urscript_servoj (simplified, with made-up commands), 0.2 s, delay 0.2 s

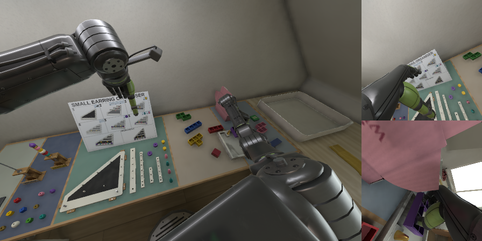R joints 30 39 1 58 -11 -110 66, 353 -618 829, -44 10 -89, -25 -97 1, 20, tips 15 23 124, 15 70 125, 6 45 63, -10 43 56, -22 42 51. L joints 106 9 -80 95 69 -97 83, 476 -53 1159, 0 0 -100, -100 0 0, 96, tips 15 12 123, 21 -106 124, 4 -106 125, -13 -107 122, -28 -104 102. Torso joints 451. Base. Camera 93 -42 1421, 61 -33 -72, -48 -88 0
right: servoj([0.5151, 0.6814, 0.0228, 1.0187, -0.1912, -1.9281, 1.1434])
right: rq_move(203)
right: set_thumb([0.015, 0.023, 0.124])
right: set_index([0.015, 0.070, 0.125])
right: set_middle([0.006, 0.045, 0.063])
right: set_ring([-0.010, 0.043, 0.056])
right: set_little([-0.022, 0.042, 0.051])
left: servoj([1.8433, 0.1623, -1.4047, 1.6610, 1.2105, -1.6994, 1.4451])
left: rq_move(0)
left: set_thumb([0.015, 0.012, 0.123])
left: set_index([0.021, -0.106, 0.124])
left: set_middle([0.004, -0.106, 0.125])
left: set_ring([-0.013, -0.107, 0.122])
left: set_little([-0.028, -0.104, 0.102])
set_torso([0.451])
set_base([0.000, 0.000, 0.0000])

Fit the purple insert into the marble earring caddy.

right: servoj([0.6110, 0.6719, -0.0438, 0.8718, -0.2266, -1.9353, 1.1010])
right: rq_move(244)
right: set_thumb([0.016, 0.033, 0.122])
right: set_index([0.017, 0.060, 0.123])
right: set_little([-0.022, 0.042, 0.050])
left: servoj([1.8439, 0.1625, -1.4041, 1.6634, 1.2112, -1.7006, 1.4470])
set_base([0.000, 0.000, 0.0001])
